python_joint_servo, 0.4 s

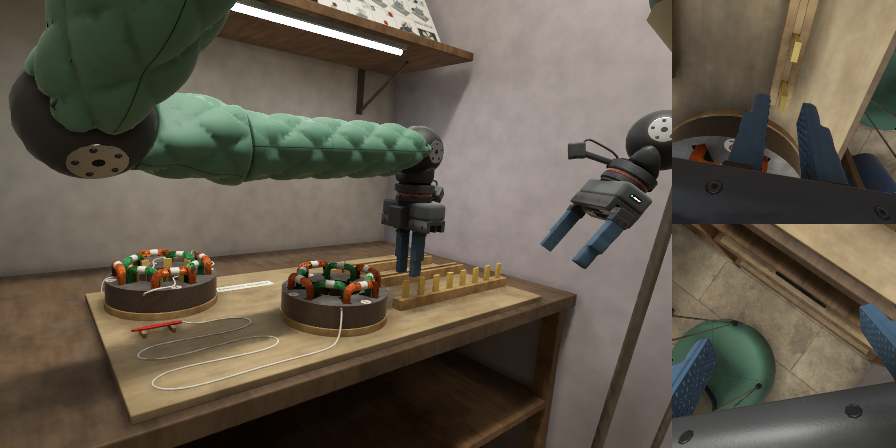R joints -23 23 -3 141 41 -86 -35, 413 -193 995, 27 47 -84, 86 -51 0, 110. L joints 47 27 -79 108 51 -92 -2, 593 -27 928, 0 0 -100, -98 -20 0, 23. Torso joints 930. Base. Camera -12 406 1115, 89 -42 -15, -42 -91 6
right.servo_j([-0.409, 0.393, -0.055, 2.460, 0.714, -1.508, -0.608])
right.gripper.move(0.110)
left.servo_j([0.822, 0.467, -1.372, 1.879, 0.892, -1.603, -0.041])
left.gripper.move(0.023)
torso.move(0.930)
base.move(0.000, 0.000, 0.000)

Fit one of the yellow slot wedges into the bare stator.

left.servo_j([0.808, 0.465, -1.381, 1.858, 0.875, -1.579, -0.052])
